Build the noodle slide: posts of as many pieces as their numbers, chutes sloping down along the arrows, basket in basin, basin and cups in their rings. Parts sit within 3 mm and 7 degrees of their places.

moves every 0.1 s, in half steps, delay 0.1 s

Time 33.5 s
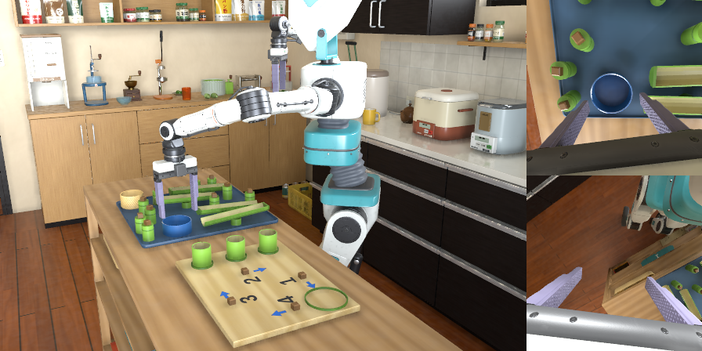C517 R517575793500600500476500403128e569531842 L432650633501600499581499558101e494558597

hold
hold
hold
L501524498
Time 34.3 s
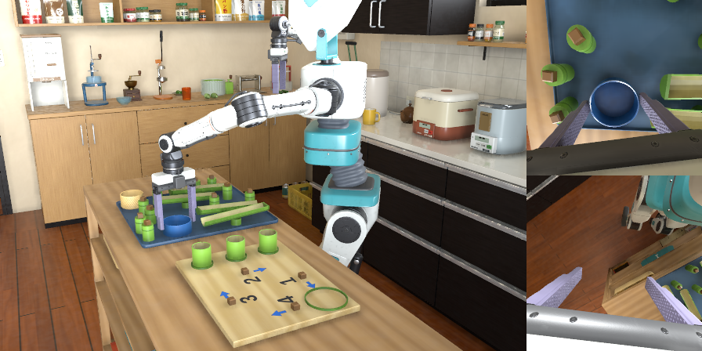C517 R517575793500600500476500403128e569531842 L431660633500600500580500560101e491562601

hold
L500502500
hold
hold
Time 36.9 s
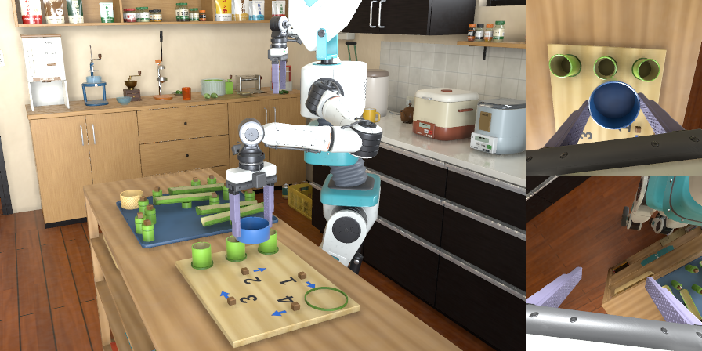C517 R517575793500600500476500403128e569531842 L495637565500600500580500560092e566578580

L575504421e541502515
L575506421e535500513
L573510419e529498511
L575514421e521496508
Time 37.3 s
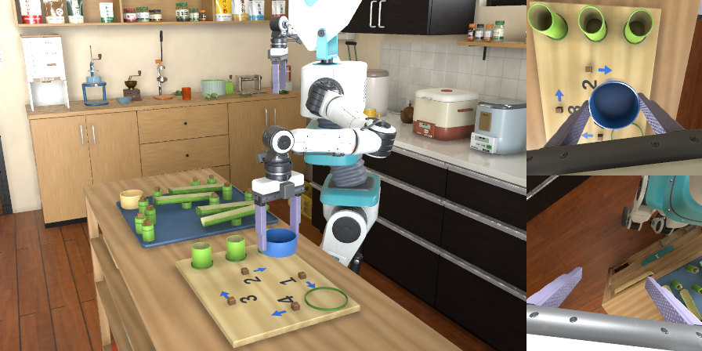C517 R517575793500600500476500403128e569531842 L511639548500600500580500560092e576579584

L573518422e515496506
L571522423e508498503
L568530426e498500499
L562538431e492502497
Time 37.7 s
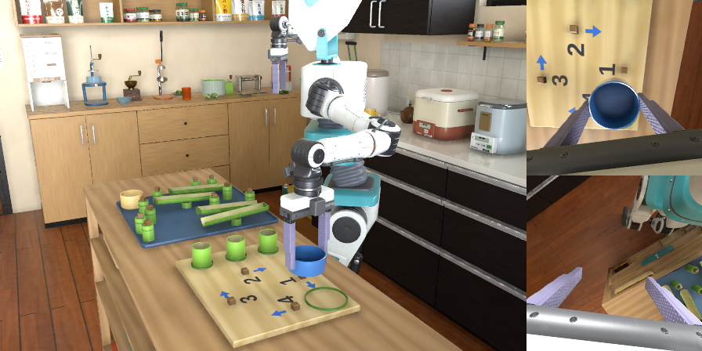C517 R517575793500600500476500403128e570531842 L528643530500600501580500560092e579579585

L545544451e490510497
L525542472
L509526487
hold
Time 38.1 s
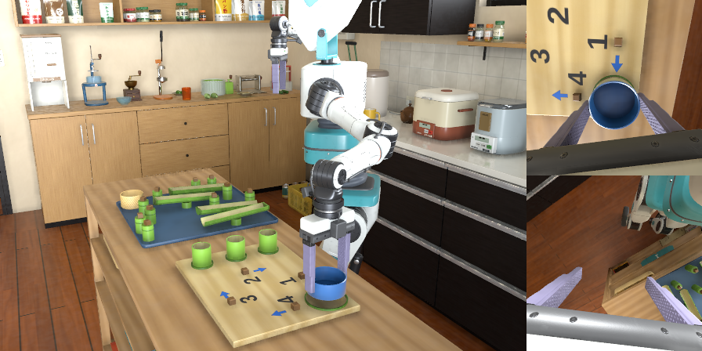C517 R517575793500600500476500403128e569531842 L537653521500600500580500560092e577581584

hold
hold
L499510502
L499522502
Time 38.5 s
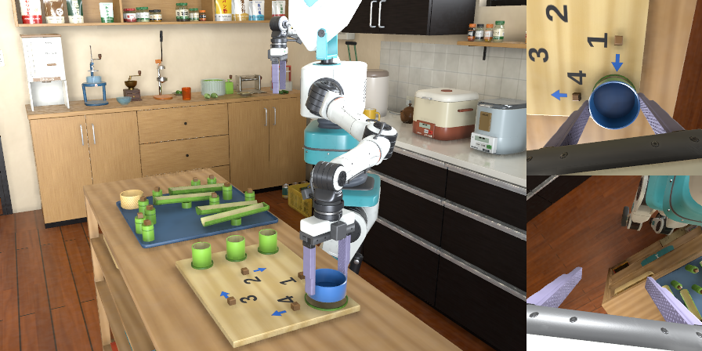C517 R517575793500600500476500403128e569531842 L536654521500600500580500560092e577581584

L500524500
L500518500
hold
L500502500
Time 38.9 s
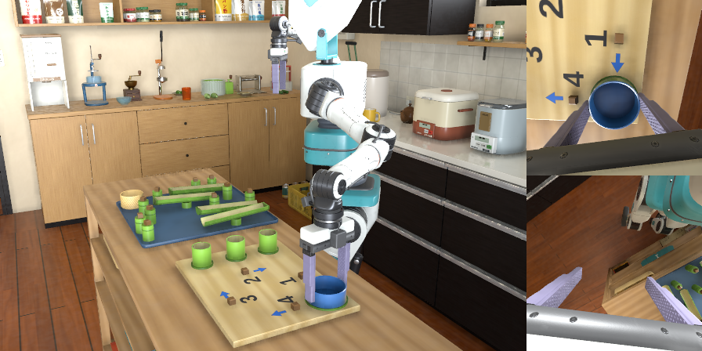C517 R517575793500600500476500403128e569531842 L536658521500600500580500560092e576582584

hold
hold
L500500500500500500511
hold
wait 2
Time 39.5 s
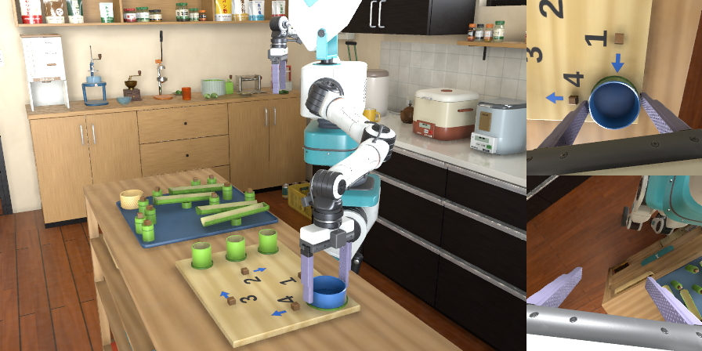C517 R517575793500600500476500403128e569531842 L536658521500600500580500560103e576582584

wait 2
L500468500
L496438499500498500500e507478497
L476432500500488500500e491478491
L454442502500476500486e477484488
